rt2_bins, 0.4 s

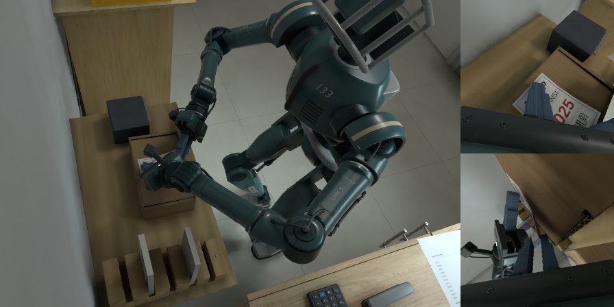R 475 24 102, 55 80 -25, -43 1 -90, 14. L 572 28 89, 35 -63 -69, -88 -48 -1, 0. Base. Camera 667 561 1036, -30 -46 -84, -93 32 16

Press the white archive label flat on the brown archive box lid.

0 107 98 143 128 128 128 222 128 128 129 128 128 128 255 128 128 128
